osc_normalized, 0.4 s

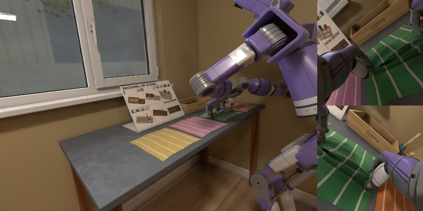R 406 -106 16, 1 0 -100, 100 6 1, 36, tips 15 18 125, 21 65 126, 4 73 126, -13 65 122. L 394 82 15, 2 0 -100, -100 -6 -2, 0, tips 16 -44 121, 21 -56 125, 4 -59 123, -12 -55 122. Base. Camera -180 970 329, 78 -59 -21, -61 -79 -8

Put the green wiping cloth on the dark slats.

[0.000, 0.000, 0.000, 0.000, 0.000, 0.000, 0.63, -0.001, 0.035, -0.004, 0.000, -0.046, 0.001, 0.000, -0.040, -0.004, 0.000, -0.048, 0.001, 0.000, 0.000, 0.000, 0.000, 0.000, 0.000, 1.00, 0.002, -0.009, 0.001, 0.000, 0.012, -0.001, 0.003, 0.012, 0.005, 0.000, 0.008, 0.000, 0.000, 0.000, 0.000]
